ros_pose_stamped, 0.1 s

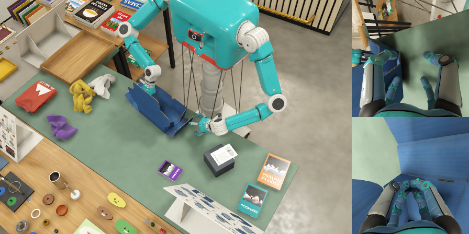R 443 -120 48, 44 -3 -90, -57 76 -31, 0, tips 0 -6 123, 7 0 122, 0 8 123, -8 0 123. L 342 204 41, 1 -75 -66, -71 46 -53, 72, tips 0 43 123, 43 0 123, 0 -42 123, -43 0 123. Base. Camera 994 894 1501, -34 -46 -82, -72 69 -8
right_pose: {position: {x: 0.4434, y: -0.1204, z: 0.0480}, orientation: {x: -0.336, y: 0.914, z: -0.094, w: 0.207}}
right_gripper: {position: 0.0004}
right_thumb: {thumb_x: 0.0000, thumb_y: -0.0060, thumb_z: 0.1231}
right_index: {index_x: 0.0066, index_y: 0.0000, index_z: 0.1225}
right_middle: {middle_x: 0.0000, middle_y: 0.0078, middle_z: 0.1231}
right_ring: {ring_x: -0.0075, ring_y: 0.0000, ring_z: 0.1227}
left_pose: {position: {x: 0.3422, y: 0.2042, z: 0.0406}, orientation: {x: 0.356, y: -0.839, z: 0.381, w: 0.155}}
left_gripper: {position: 0.0724}
left_thumb: {thumb_x: 0.0000, thumb_y: 0.0434, thumb_z: 0.1233}
left_index: {index_x: 0.0431, index_y: 0.0000, index_z: 0.1233}
left_middle: {middle_x: 0.0000, middle_y: -0.0425, middle_z: 0.1230}
left_ring: {ring_x: -0.0430, ring_y: 0.0000, ring_z: 0.1235}
base: {forward: 0.0000, left: 0.0000, turn_left: 0.000}

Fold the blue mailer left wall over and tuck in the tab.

right_pose: {position: {x: 0.4409, y: -0.1227, z: 0.0308}, orientation: {x: -0.337, y: 0.917, z: -0.092, w: 0.193}}
right_gripper: {position: 0.0000}
right_thumb: {thumb_x: 0.0000, thumb_y: 0.0189, thumb_z: 0.1042}
right_index: {index_x: -0.0234, index_y: -0.0010, index_z: 0.0965}
right_middle: {middle_x: 0.0000, middle_y: -0.0241, middle_z: 0.0952}
right_ring: {ring_x: 0.0254, ring_y: -0.0010, ring_z: 0.0948}
left_pose: {position: {x: 0.3406, y: 0.1799, z: 0.0528}, orientation: {x: 0.353, y: -0.834, z: 0.394, w: 0.159}}
left_gripper: {position: 0.0863}
left_thumb: {thumb_x: 0.0000, thumb_y: 0.0524, thumb_z: 0.1233}
left_index: {index_x: 0.0521, index_y: 0.0000, index_z: 0.1233}
left_middle: {middle_x: 0.0000, middle_y: -0.0545, middle_z: 0.1230}
left_ring: {ring_x: -0.0520, ring_y: 0.0000, ring_z: 0.1235}
